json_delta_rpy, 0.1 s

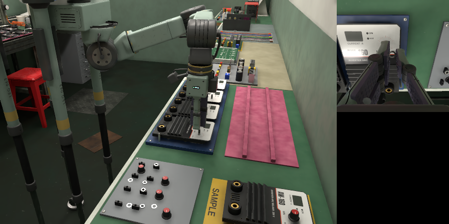R 631 -237 883, 0 -1 -100, -2 -100 1, 9. Base. Camera 735 -927 1264, -24 86 -45, 96 26 0

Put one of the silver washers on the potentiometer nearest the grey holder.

{"arm": {"position": {"x": 0.9, "y": 1.2, "z": -4.8}, "grip": 0.00}}
